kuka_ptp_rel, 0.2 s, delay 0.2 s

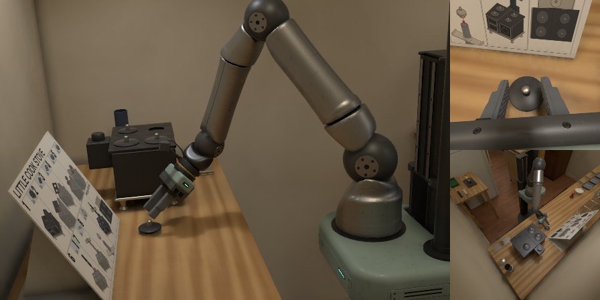R joints 29 31 -9 125 106 40 34, 531 -205 56, 72 18 -67, 24 -97 0, 42. Torso joints 462. Base. Camera 484 1094 606, -11 -95 -30, -99 13 -5

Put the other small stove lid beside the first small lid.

PTP_REL {A1 -0.12, A2 1.48, A3 0.09, A4 -0.35, A5 1.55, A6 0.37, A7 -1.59}
